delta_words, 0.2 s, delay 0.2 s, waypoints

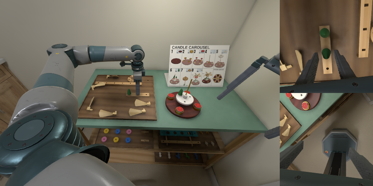R 291 257 192, -25 96 8, 60 22 -77, 128. L -15 510 572, 0 100 0, -4 0 100, 44. Base. Head 40 43. Camera 566, 0 68 73, 100 0 0

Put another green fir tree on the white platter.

R down 1 near 1 tipaway 0 L down 24 cw 1 close 40 B500500500
